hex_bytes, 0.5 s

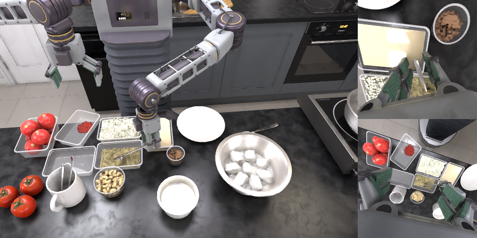R -305 468 587, 0 100 0, 99 0 10, 112. L -98 703 542, 0 100 0, 47 0 -88, 36. Camera 761, 0 73 68, 100 -1 0

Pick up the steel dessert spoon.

8008008008008008000007FA7FF7DD8018017EAFFF
